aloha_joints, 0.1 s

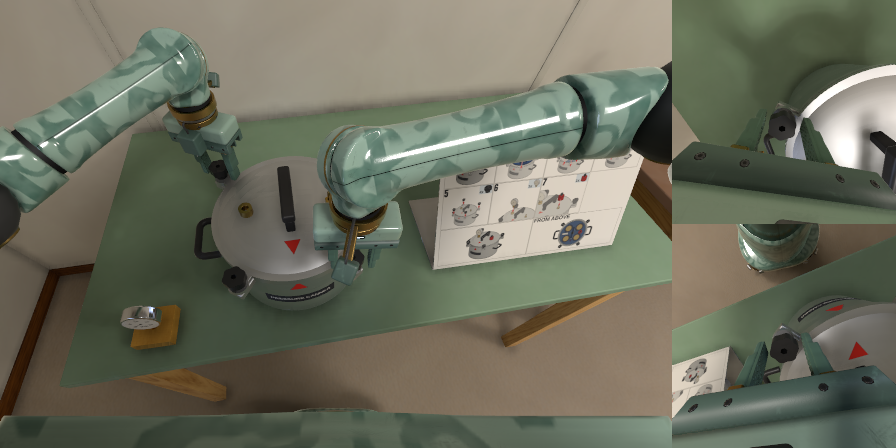R joints 93 18 -103 113 109 -94 123, 360 -27 179, 0 0 -100, -3 100 0, 48. L joints 70 32 -63 78 106 -120 -117, 554 222 180, 0 1 -100, -31 -95 -1, 48. Torso joints 356. Base. Head 0 56. Camera 131 0 620, 56 0 -83, 0 -100 0
[1.220, 0.552, -1.097, 1.362, 1.850, -2.091, -2.050, 0.43, 1.616, 0.306, -1.801, 1.972, 1.907, -1.637, 2.147, 0.43, 0.356, 0.000, 0.000, 0.000, 0.000, 0.978]

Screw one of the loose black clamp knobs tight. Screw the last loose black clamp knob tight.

[1.249, 0.561, -1.144, 1.355, 1.864, -2.052, -1.596, 0.43, 1.564, 0.318, -1.750, 1.974, 1.903, -1.703, 1.700, 0.43, 0.357, 0.000, 0.000, 0.000, 0.000, 0.979]
